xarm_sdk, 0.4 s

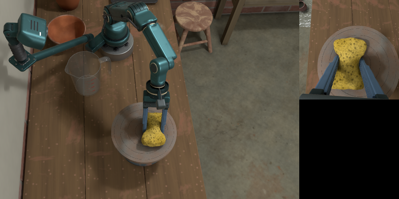R 392 -251 140, 28 -37 -88, -79 -62 1, 46. Camera 614 -647 1141, -26 41 -87, 78 63 6
arm.set_servo_cartesian([391.7, -251.2, 140.0, 179.6, -28.0, -51.8])
arm.set_gripper_position(490)

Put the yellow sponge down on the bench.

arm.set_servo_cartesian([406.3, -236.9, 136.9, 180.2, -27.7, -52.0])
arm.set_gripper_position(458)
